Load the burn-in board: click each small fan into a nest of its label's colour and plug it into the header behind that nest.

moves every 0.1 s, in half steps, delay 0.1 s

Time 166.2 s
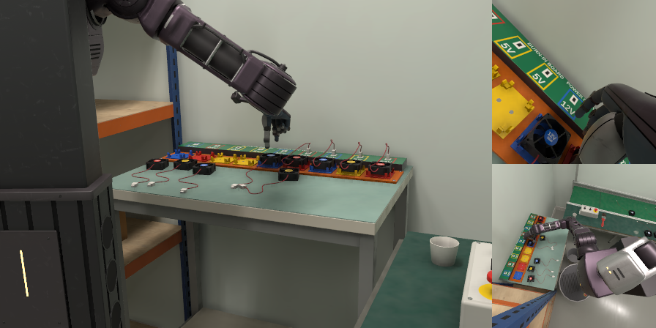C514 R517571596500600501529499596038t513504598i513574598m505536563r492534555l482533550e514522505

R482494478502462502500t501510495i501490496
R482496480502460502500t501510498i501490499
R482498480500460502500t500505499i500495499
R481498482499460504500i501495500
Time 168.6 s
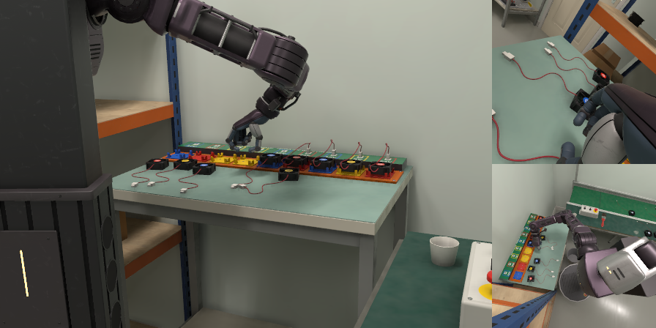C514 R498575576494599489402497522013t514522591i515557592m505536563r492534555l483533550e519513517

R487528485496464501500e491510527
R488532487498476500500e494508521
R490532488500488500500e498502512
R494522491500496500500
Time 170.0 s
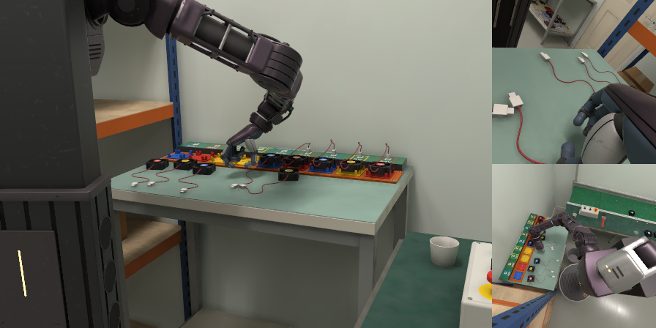C514 R496583572496599486400496500013t514522591i515557592m505536563r492534555l483533550e517517520

R474498525500490500500e491500533 B500500479
R474498527500492500500e493498533 B500500478
R472500525500492500500e494500531 B500500479
R475500523500492500500e492500529 B500500480
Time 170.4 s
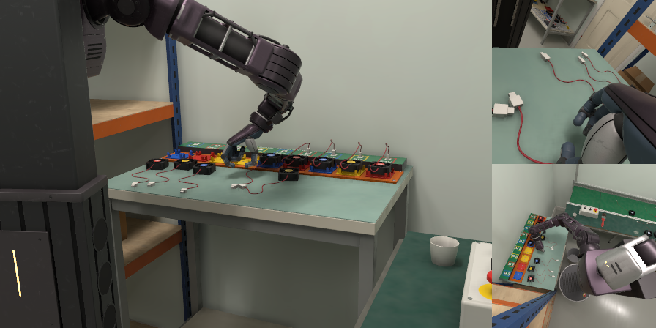C514 R496583572496599486400497500013t514522591i515557592m505536563r492534555l483533550e517517520

R477498522500492500500e492500527 B500500482
R482498519500494500500e493500523 B500500484
R485498513500496500500e496500518 B500500488
R490500508 B500500492
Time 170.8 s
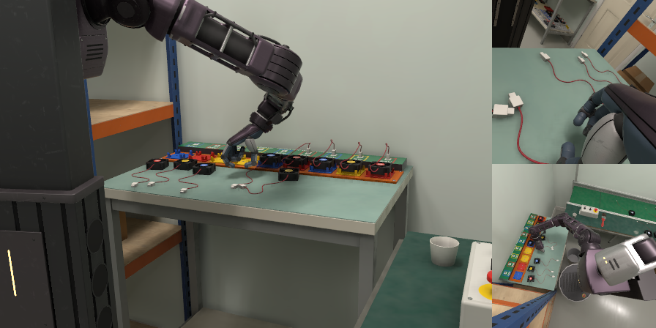C514 R496583572496599486400496500013t514522591i515557592m505536563r492534555l483533550e517517520

hold
hold
hold
R495484493500506500500
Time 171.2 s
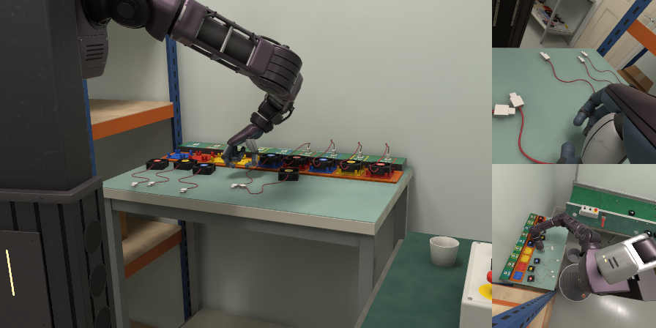C514 R496583572496599486400496501013t514522591i515557592m505536563r492534555l483533550e517517520

R493468486500514500500e522472472
R492456480500524500500
R493454476500530500500
R493454472500534500500
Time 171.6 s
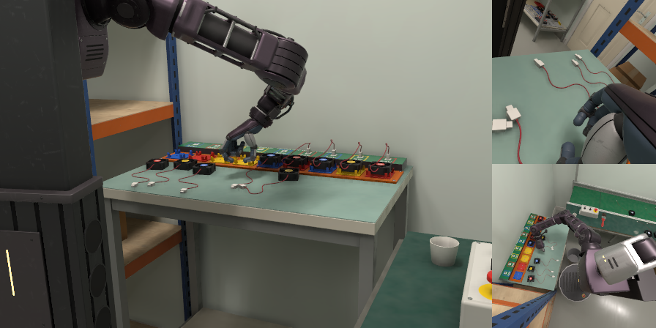C514 R495577569495599487401496512013t514522591i515557592m505536563r492534555l483533550e522511512

R496462471500534500500
R500484469500534502500
R504512470500534502500
R504536472500534500500
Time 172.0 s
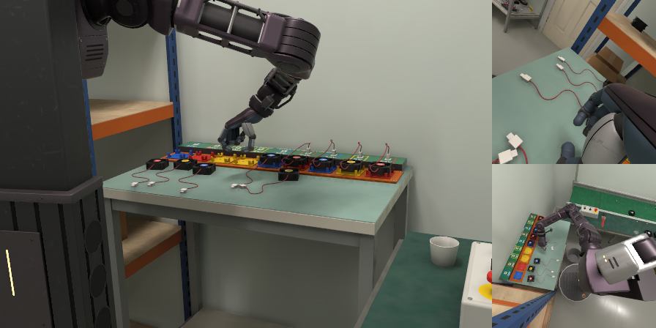C514 R495571564492599488406496535013t514522591i515557592m505536563r492534555l483533550e525503502

R498548477500532500500
R495548483500522500500
R493542486500512500500
R495526493
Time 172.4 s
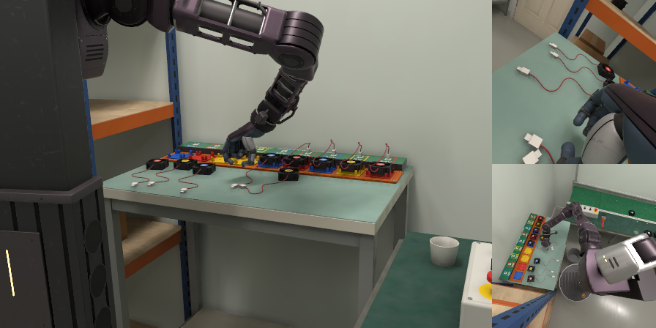C514 R495580559489599490415496552013t514522591i515557592m505536563r492534555l483533550e525503498

R496510497500502500500
hold
hold
hold
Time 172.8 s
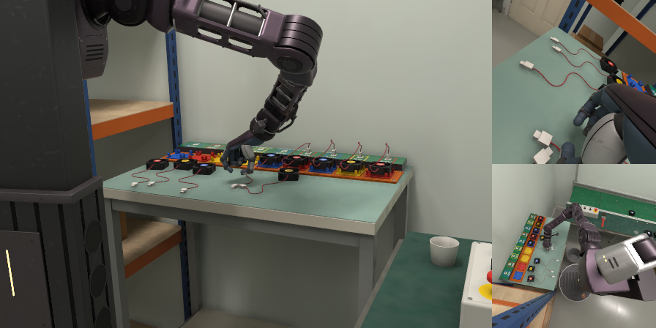C514 R494583559489599490416496554013t514522591i515557592m505536563r492534555l483533550e525504498

R496508491
R492520480500504498500
R490532478
R491534482500504500500
R494528491
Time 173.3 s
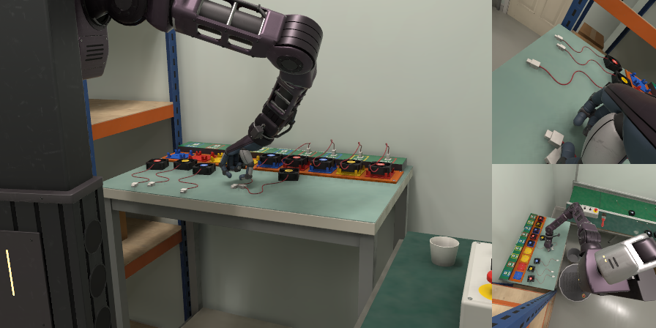C514 R493587555490599491417496555013t514522591i515557592m505536563r492534555l483533550e524505497

R495518495
R496516497
hold
Rt500497504
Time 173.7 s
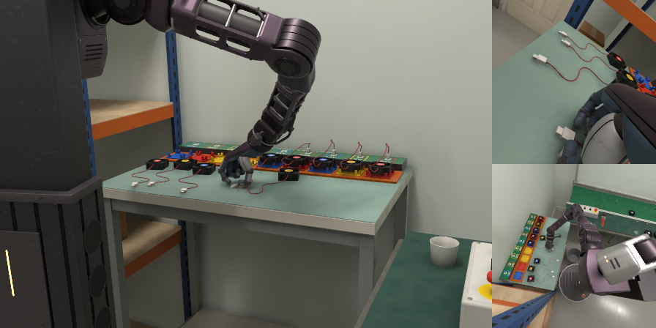C514 R493589554490599491417497556010t514524587i515557592m505536563r492534555l483533550e524506497

Rt500496504
hold
Rt500495505
Rt500495506i500499500
Rt500501504i500495500
Rt500502503
Ri501495500
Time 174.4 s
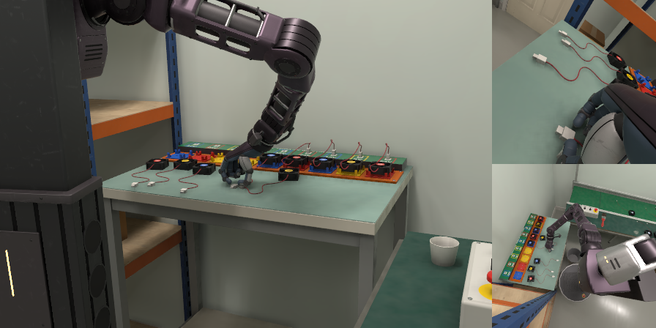C514 R493589554490599491417497556006t515526588i515554592m505536563r492534555l483533550e524506497

Rt500501503i501495500
Ri501495500
Rt499494504i500495500
hold
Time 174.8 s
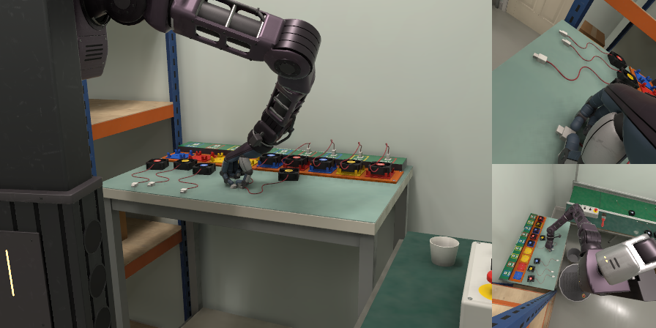C514 R493589554489599491417496556000t515530587i515548592m505536563r492534555l483533550e524506497

Rt500497503i500497498m500500499
Rt500501502i501495497m500500497r499500498l500500498
Rt500504501i501494496
Rm500500497r500500497l500500498
Rt501503501i502492496m500500497l501500498
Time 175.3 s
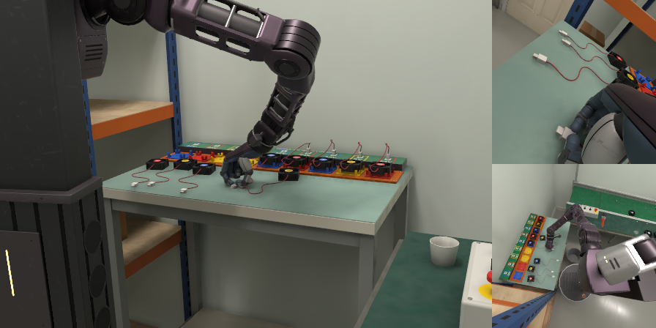C514 R493589554489599491417496556000t515531586i515547592m506536560r491534553l482533548e524506497

Rt501502502r500500498
Rt500502502i501492496m500500497r500500498l500500498
hold
Rt500501502i501493497m500500497r500500498l500500498
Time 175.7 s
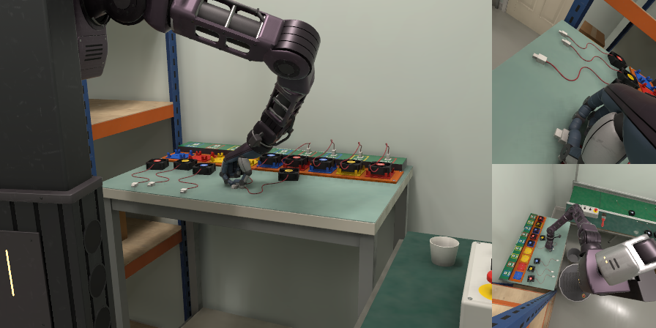C514 R492590555489599491417496556000t515534586i516545591m506537556r492533551l482533546e524507497

hold
hold
R500502498t500501502i500492496m500501498r500501498l500501499
R500490498
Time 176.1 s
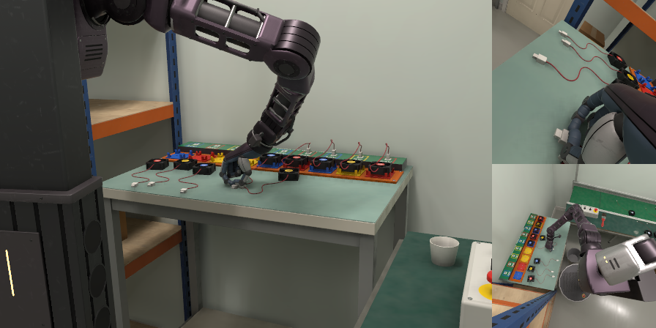C514 R493589555489599491417496556000t516535586i517545591m506537554r492533549l482533545e524506497

R503472505502506498500
R507450514505514497500t500504499i501493496r499501499l500501499
R513442525509524494500t500505498i501493496
R521446537512530492500r500501499l500501499
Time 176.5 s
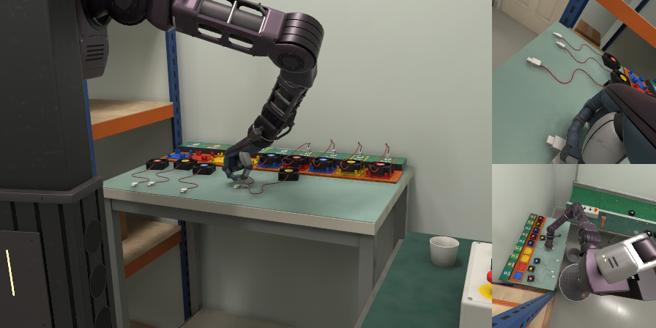C514 R494583556490599493421496561000t515533589i518541591m506538553r492535547l482534543e526499495

R521462537510528492500t500506498r500501499
R513480525t501506498i500494496r500501500
R502496509502506498500
Rt501504498i500496497m500501499r500501499l500500499
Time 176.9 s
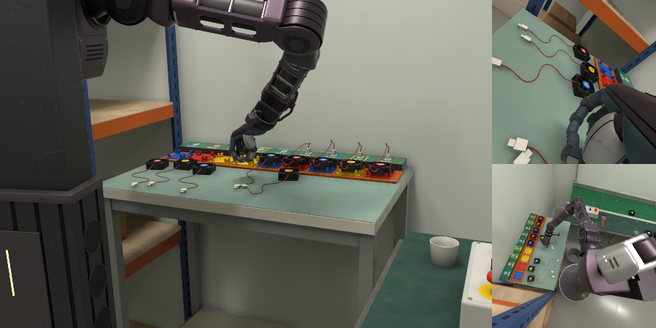C514 R498576562494600500430496572000t514534589i516541591m506538553r492536547l482535543e527495494

Rt501501500i501499499m500500501r500501500l501500500
Rt501500500r500500501l500500501
R495490495500498500500t500499500i500501499m500499503r500499502
R491478486498492502500t500494501i499507500m500499505r500498503l501498502
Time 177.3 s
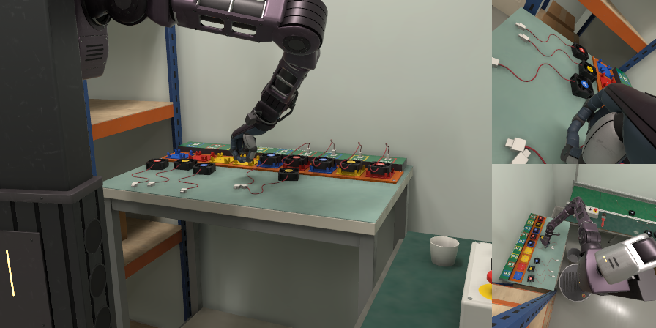C514 R498577562494600501431495572000t515533589i517542592m506538553r492536547l482535543e527495494

R491474484495484503500t499489502i498513501m500499507r500498505l500499503
R495480493493478507500t500489502i498514500m500499506r500499504l501498505
R498504500491474506500m500500505
R496536499491474506500t500498500i499503500r500500502l500499503
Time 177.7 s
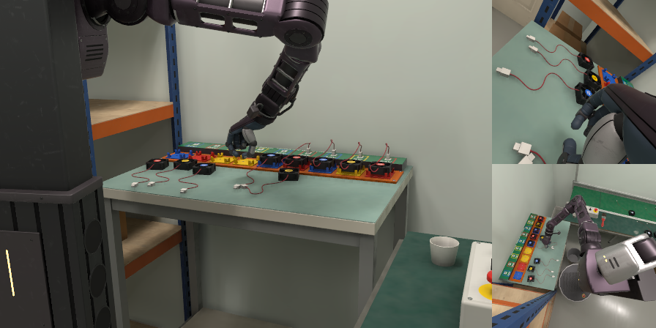C514 R497572560491600496423496564011t514523591i515556592m506536561r492534552l482533547e527495495

R495554495493480505500
R494550491495488503500t500500499r500500502l500500501
R495532493498494502500r500500502
R495514495
